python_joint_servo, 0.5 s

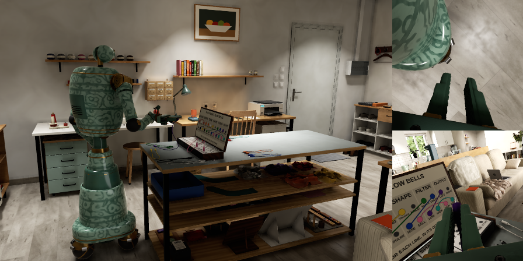R joints -14 31 -12 123 -19 -130 -50, 297 -488 1041, 21 -98 0, -98 -21 0, 10. L joints -13 10 -16 59 27 -60 26, 105 260 554, -19 0 -98, -1 100 0, 20. Torso joints 420. Base. Camera -1311 -1936 1404, 77 60 -20, 62 -79 1
right.servo_j([-0.248, 0.550, -0.207, 2.153, -0.338, -2.273, -0.864])
right.gripper.move(0.010)
left.servo_j([-0.222, 0.182, -0.276, 1.027, 0.471, -1.045, 0.462])
left.gripper.move(0.020)
torso.move(0.420)
base.move(0.000, 0.000, 0.000)

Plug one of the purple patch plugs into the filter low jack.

right.servo_j([-0.085, 0.414, 0.185, 1.809, 0.024, -2.201, -0.884])
right.gripper.move(0.000)
left.servo_j([-0.219, 0.181, -0.277, 1.019, 0.470, -1.040, 0.460])
torso.move(0.421)
